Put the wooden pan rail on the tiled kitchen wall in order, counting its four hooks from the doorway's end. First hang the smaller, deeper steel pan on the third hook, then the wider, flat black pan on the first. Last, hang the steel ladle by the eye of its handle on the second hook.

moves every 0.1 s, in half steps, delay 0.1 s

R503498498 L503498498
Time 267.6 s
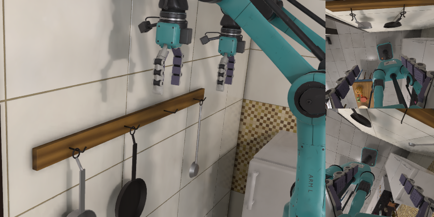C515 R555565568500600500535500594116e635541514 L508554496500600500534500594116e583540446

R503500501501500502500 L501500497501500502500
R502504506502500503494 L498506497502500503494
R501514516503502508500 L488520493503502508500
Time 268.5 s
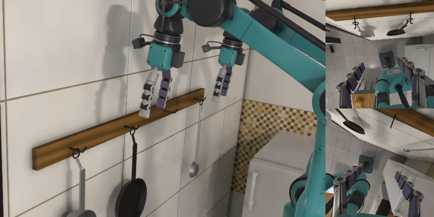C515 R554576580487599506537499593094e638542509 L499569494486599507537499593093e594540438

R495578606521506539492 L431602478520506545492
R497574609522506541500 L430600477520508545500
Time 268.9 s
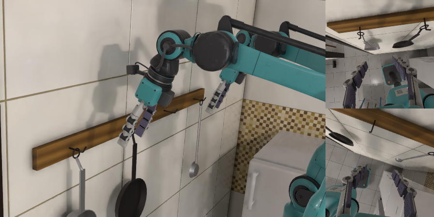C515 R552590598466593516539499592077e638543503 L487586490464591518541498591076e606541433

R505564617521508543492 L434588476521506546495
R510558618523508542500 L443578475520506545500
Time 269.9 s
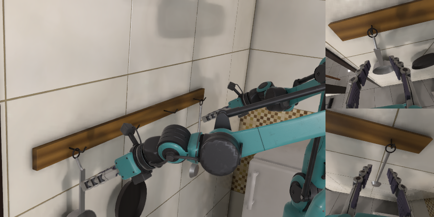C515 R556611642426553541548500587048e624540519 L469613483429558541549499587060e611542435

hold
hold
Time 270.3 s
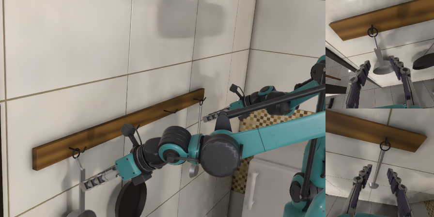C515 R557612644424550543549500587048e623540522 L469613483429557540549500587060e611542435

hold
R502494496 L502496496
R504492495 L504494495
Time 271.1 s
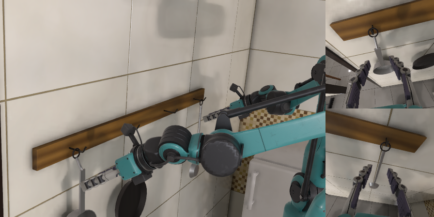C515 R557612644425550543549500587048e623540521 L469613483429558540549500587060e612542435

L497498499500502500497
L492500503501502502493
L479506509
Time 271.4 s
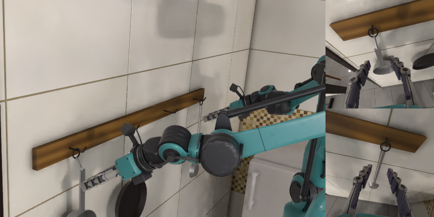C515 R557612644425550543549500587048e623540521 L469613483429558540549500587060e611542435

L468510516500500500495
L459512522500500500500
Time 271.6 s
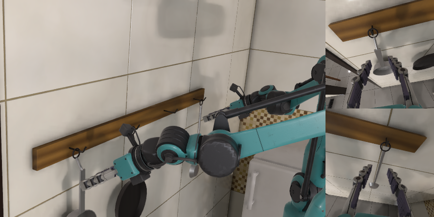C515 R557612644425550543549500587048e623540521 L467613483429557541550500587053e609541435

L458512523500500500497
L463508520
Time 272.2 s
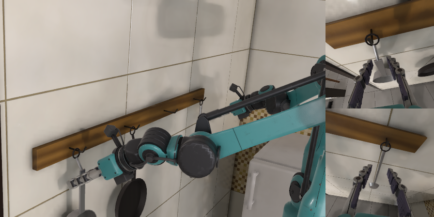C515 R557612644425550543549500587048e623540521 L458616489429557541550500587044e597540438

hold
hold
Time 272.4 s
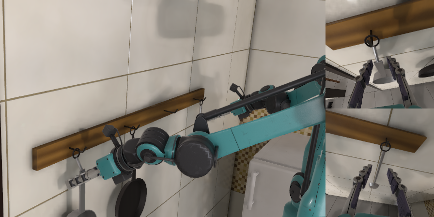C515 R557612644425550543549500587048e623540521 L457616489429557541550500587044e596540438

L501496497500500500460
L502496496500500500460
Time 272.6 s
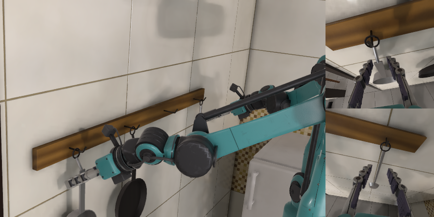C515 R557612644425550543549500587048e623540521 L457616490429557541550500587044e596540438

L503498498500500500460
L503498498500500500467
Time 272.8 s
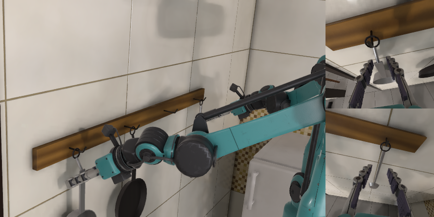C515 R557612644425550543549500587048e623540521 L457616490429557541550500587033e595540438

hold
hold
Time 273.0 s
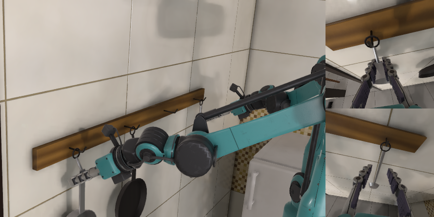C515 R557612644425550543549500587048e623540521 L457616490429557541550500587018e596540438

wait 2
L504494495499500498500
L507490496498500497500
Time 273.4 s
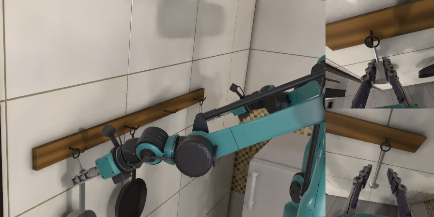C515 R557612644425550543549500587048e623540521 L457616490429557541550500587018e596540438

L512486492496500493500
L518480491493500490500
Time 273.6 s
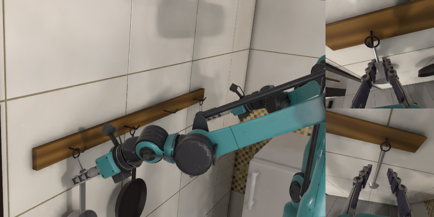C515 R557612644425550543549500587048e623540521 L457616489430559540550500587018e596540438

L525482486490500485500
L530484483490500481500
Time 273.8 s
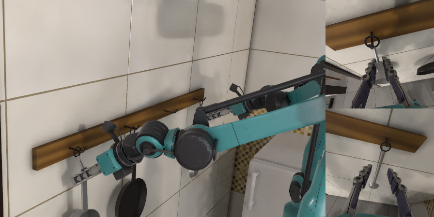C515 R557612644425550543549500587048e623540521 L458615489432562539550500587018e597540438

L531486482490500481500
L530484480492500484500
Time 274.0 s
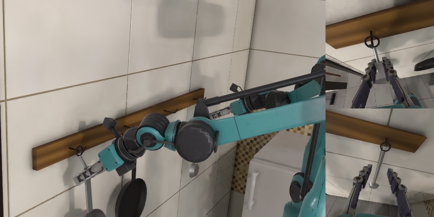C515 R557612644425550543549500587048e623540521 L461614488436567537550500587018e599540437

L528478481493500490500
L531470482496500493500
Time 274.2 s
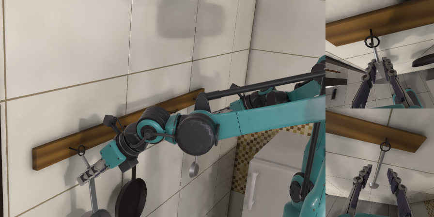C515 R557612644425550543549500587048e623540521 L463613486439571535550500587018e601540437

L540468484
L551468490
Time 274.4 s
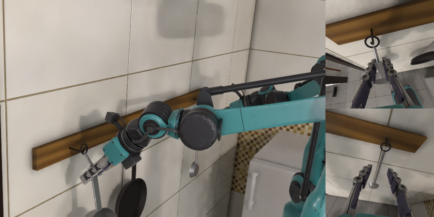C515 R557612644425550543549500587048e623540521 L466610485440573534550500587018e603540436

L559476517
L563484549
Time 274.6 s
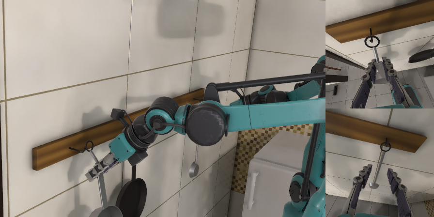C515 R557612644425550543549500587048e623540521 L470608484441573534550500587018e607541435

L564492583
L565496603
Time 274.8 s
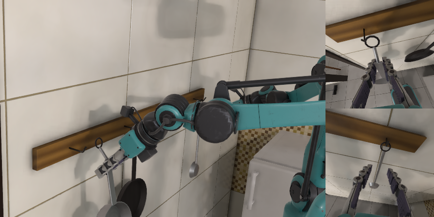C515 R557611643425550543549500587048e623540521 L475607489440573533549501587018e611542433

L567496614
L570496617
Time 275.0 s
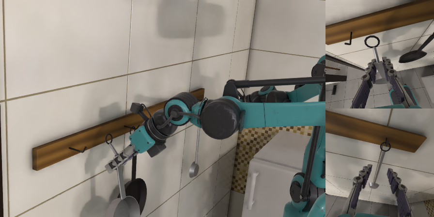C515 R557612644425550543549500587048e623540521 L480607498440573533549501587018e612542430

L572496618
L572498618
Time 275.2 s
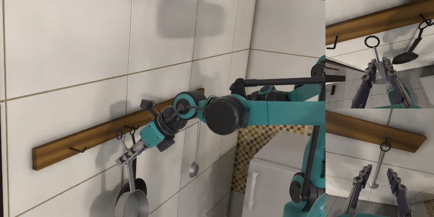C515 R557612644425550543549500587048e623540521 L486607508440573533549501587018e611542427

R502496496 L572498618
L571498619
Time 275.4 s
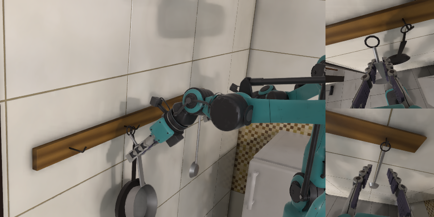C515 R557612644425550543549500587048e623540521 L492607518440573533549501587018e608542425

L571498619
L571496619
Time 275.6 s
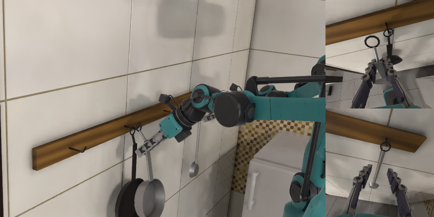C515 R557612644425550543549500587048e623540521 L497607529440573533549501587018e604541426

L571498619
L571498619
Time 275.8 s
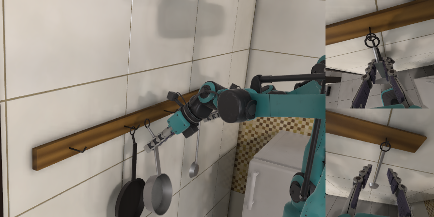C515 R557612644425550543549500587048e623540521 L503607539440573533549501587018e599541429

L568498618
L568498618
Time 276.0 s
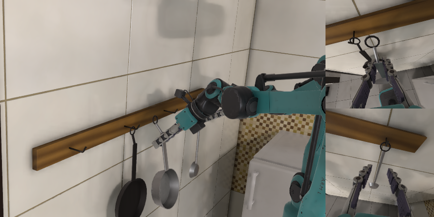C515 R557612644425550543549500587048e623540521 L509607549440573533549501587018e595540433

L568498618
L568500618
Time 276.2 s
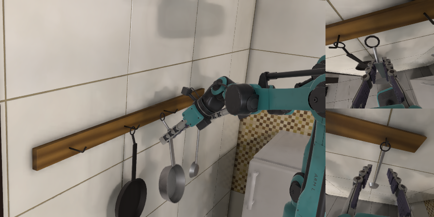C515 R557612644425550543549500587048e623540521 L514607560440573533549501587018e592540440

L564498616
L561498608
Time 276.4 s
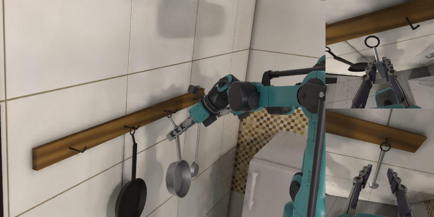C515 R557612644425550543549500587048e623540521 L520608570440573533549501587018e589540447

L553498592
L544498574
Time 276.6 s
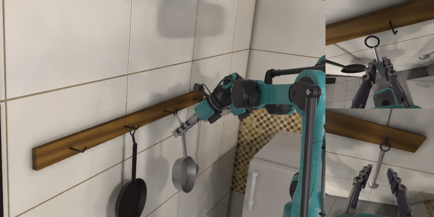C515 R557612644425550543549500587048e623540521 L525608580440573533549501587018e588541455

L529498548
L519496528
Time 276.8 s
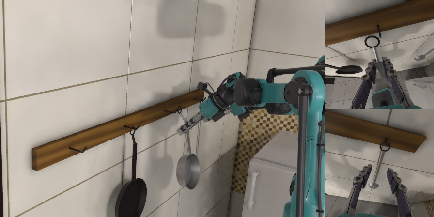C515 R557612644425550543549500587048e623540521 L528608586440573533549501587018e588542461

hold
hold
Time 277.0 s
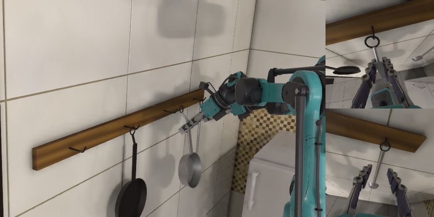C515 R557612644425550543549500587048e623540521 L530608589440573533549501587018e587543463

L503496498
hold
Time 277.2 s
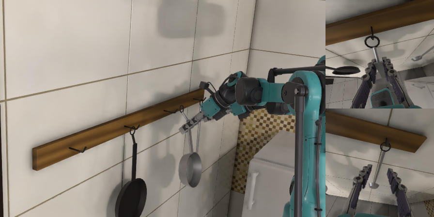C515 R557612644425550543549500587048e623540521 L530608589440573534549501587018e587543464

hold
L497496499502500499500
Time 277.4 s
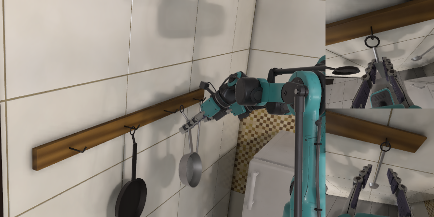C515 R557612644425550543549500587048e623540521 L530608589440573534550501587018e587543464

L491498501
L482504505
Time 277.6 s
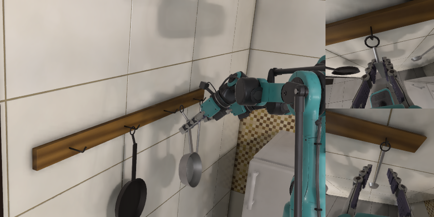C515 R557612644425550543549500587048e623540521 L530608590441573534550500587018e587543464

L477512508
L476518511
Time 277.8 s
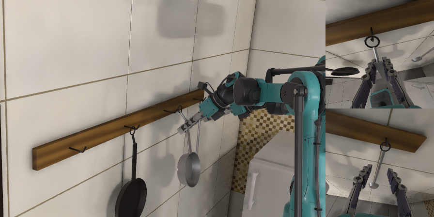C515 R557612644425550543549500587048e623540521 L528609590441573534550500587018e587544465

L476520511501500502500
L476516511504500507500
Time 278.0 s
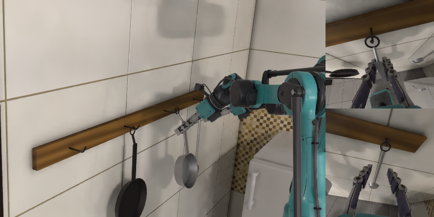C515 R557612644425550543549500587048e623540521 L525611592441573534549500587018e586544467

L476510511509500513500
L476506511512500518500
